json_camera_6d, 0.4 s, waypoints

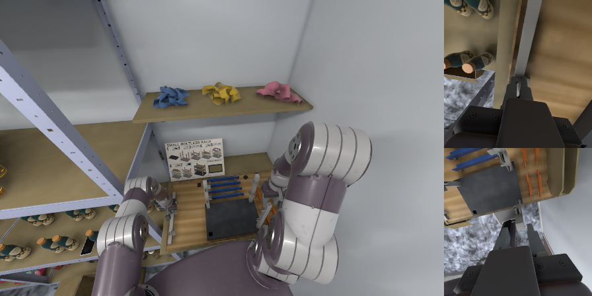R 210 232 651, -1 74 68, 100 -5 7, 38. L -318 401 940, -1 69 73, 99 -10 11, 10. Base. Camera 983, 0 -72 -69
{"right": {"position": [0.210, 0.232, 0.651], "rotation": [-0.083, -0.675, 0.733, 0.997, -0.047, 0.069], "gripper": 0.038}, "left": {"position": [-0.318, 0.401, 0.940], "rotation": [-0.144, -0.722, 0.677, 0.989, -0.096, 0.108], "gripper": 0.010}, "base": [0.000, 0.000, 0.000]}

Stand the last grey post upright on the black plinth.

{"right": {"position": [0.177, 0.222, 0.638], "rotation": [0.397, -0.509, 0.764, 0.909, 0.331, -0.252], "gripper": 0.038}, "left": {"position": [-0.318, 0.400, 0.939], "rotation": [-0.144, -0.722, 0.676, 0.989, -0.096, 0.109], "gripper": 0.000}, "base": [0.000, 0.000, 0.000]}
